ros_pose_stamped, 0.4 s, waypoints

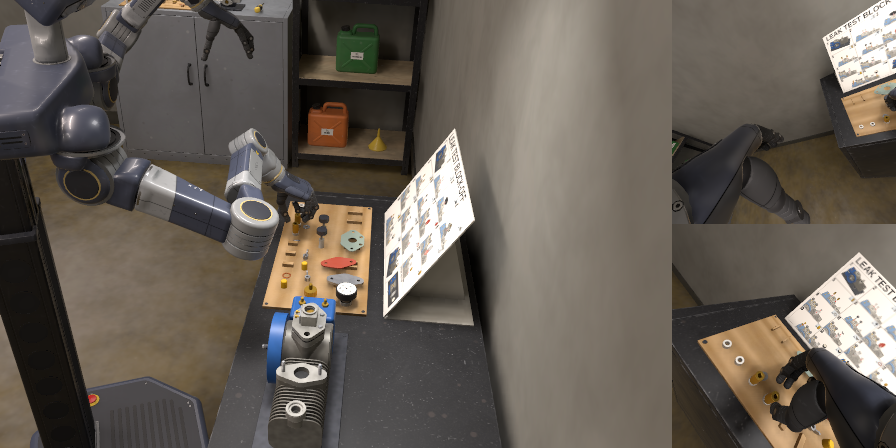R 516 -31 52, 0 0 -100, 100 -6 0, 27, tips 15 26 124, 24 68 125, 7 68 126, -10 40 66, -22 39 60. L 422 300 359, 0 0 -100, -100 0 0, 96, tips 15 12 123, 21 -106 124, 4 -106 125, -13 -107 122, -28 -104 102. Base. Camera 155 -1294 887, 29 79 -55, 95 -32 4
right_pose: {position: {x: 0.5157, y: -0.0312, z: 0.0519}, orientation: {x: 0.727, y: 0.687, z: 0.000, w: 0.001}}
right_gripper: {position: 0.0267}
right_thumb: {thumb_x: 0.0151, thumb_y: 0.0260, thumb_z: 0.1244}
right_index: {index_x: 0.0235, index_y: 0.0675, index_z: 0.1254}
right_middle: {middle_x: 0.0065, middle_y: 0.0679, middle_z: 0.1255}
right_ring: {ring_x: -0.0098, ring_y: 0.0402, ring_z: 0.0664}
right_little: {little_x: -0.0217, little_y: 0.0390, little_z: 0.0599}
left_pose: {position: {x: 0.4222, y: 0.2995, z: 0.3589}, orientation: {x: 0.707, y: -0.707, z: -0.001, w: 0.001}}
left_gripper: {position: 0.0960}
left_thumb: {thumb_x: 0.0151, thumb_y: 0.0120, thumb_z: 0.1231}
left_index: {index_x: 0.0211, index_y: -0.1057, index_z: 0.1242}
left_middle: {middle_x: 0.0040, middle_y: -0.1062, middle_z: 0.1253}
left_ring: {ring_x: -0.0125, ring_y: -0.1069, ring_z: 0.1215}
left_little: {little_x: -0.0281, little_y: -0.1044, little_z: 0.1022}
base: {forward: 0.0000, left: 0.0000, turn_left: 0.000}

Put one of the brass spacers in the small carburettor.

right_pose: {position: {x: 0.5161, y: -0.0314, z: 0.0295}, orientation: {x: 0.727, y: 0.687, z: 0.000, w: 0.000}}
right_gripper: {position: 0.0270}
right_thumb: {thumb_x: 0.0151, thumb_y: 0.0255, thumb_z: 0.1248}
right_middle: {middle_x: 0.0065, middle_y: 0.0678, middle_z: 0.1259}
right_ring: {ring_x: -0.0098, ring_y: 0.0402, ring_z: 0.0665}
right_little: {little_x: -0.0215, little_y: 0.0390, little_z: 0.0600}
left_pose: {position: {x: 0.4221, y: 0.2995, z: 0.3589}, orientation: {x: 0.707, y: -0.707, z: -0.001, w: 0.000}}
base: {forward: 0.0000, left: 0.0002, turn_left: 0.000}
